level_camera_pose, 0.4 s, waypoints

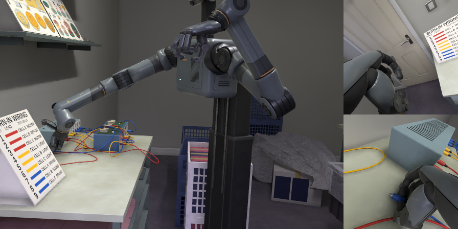R -574 489 1718, -29 95 -12, -23 6 97, 3, tips 18 32 107, 25 58 109, 6 44 75, -13 40 67. L 46 10 1079, -19 98 -7, 92 20 35, 10, tips 18 -28 107, 26 -65 109, 6 -44 75, -13 -40 67. Base. Camera 1307, 1 16 99, 100 -4 0
R356622679471595488477506597003t500500500i500500500m500500500r500500500 L512503520481598493592520535010t500500500i500500500m500500500r500500500 B500500500

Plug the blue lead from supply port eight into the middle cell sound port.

R356623679471595488477506597000t500501499i500496499m500500497r500500497 L511503520481598493592520535010t500500499i500499500r500499500
